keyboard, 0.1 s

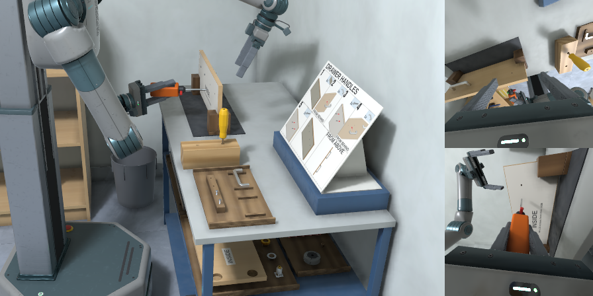R -167 761 2010, 86 -15 49, 2 97 26, 42. L 84 646 1934, -43 90 -1, 1 0 -100, 120. Base. Camera 902, 1 45 89, 100 -3 0

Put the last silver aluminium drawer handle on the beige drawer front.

R> x10 B 0 0 -0.4
